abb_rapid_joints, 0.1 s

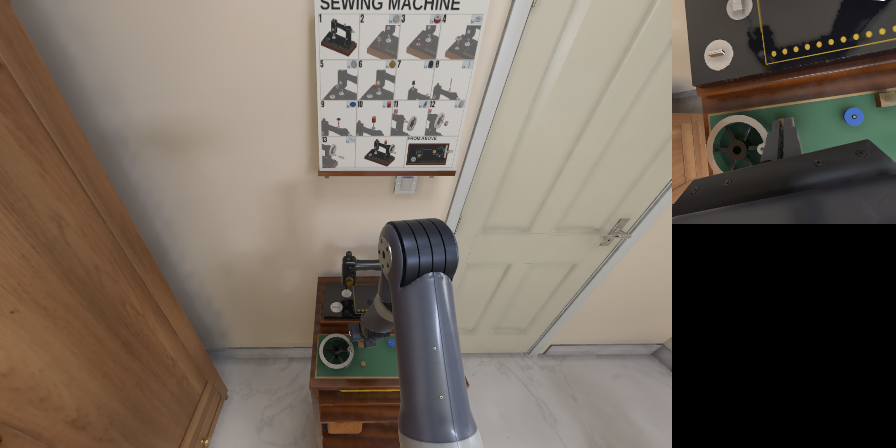R joints -8 45 113 1 -3 -1, 487 62 70, 42 6 -91, 14 -99 0, 4. Torso joints 522. Base. Head 0 32. Camera 31 154 810, 85 0 -53, 0 -100 0
MoveAbsJ [-8.3,45.2,112.7,1.4,-3.1,-1.3], vmax, fine, tool0;
g_MoveTo 3.6;
Set_torso [522.4];
Set_base [0.0,0.0,0.0];
Set_head [0.1,32.0];

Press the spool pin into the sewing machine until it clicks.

MoveAbsJ [-7.9,39.1,112.6,-0.6,3.1,0.6], vmax, fine, tool0;
g_MoveTo 0.3;
